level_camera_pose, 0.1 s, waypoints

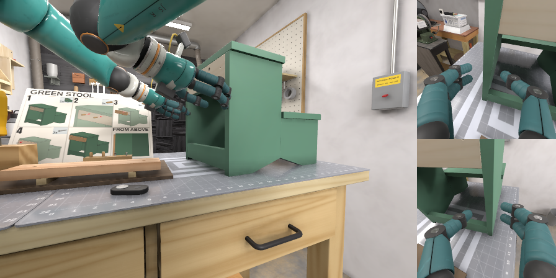R 10 -66 403, 68 34 65, 69 0 -72, 50, tips 0 -35 146, 12 33 147, -12 33 146. L -103 -64 655, 69 35 63, 68 -1 -74, 50, tips 0 34 146, 12 -33 146, -12 -33 147. Base. Head 18 3. Camera 1075, 0 5 100, 100 0 0
R503484351568534565569500428050t500500500i500500500m500500500 L474484414569535563568499426050t500500500i500500500m500500500 B500500500 E500500

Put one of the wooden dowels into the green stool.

R503484351569534564568500427050 L474484414569535563568499426051t500499499m500499499 E496498
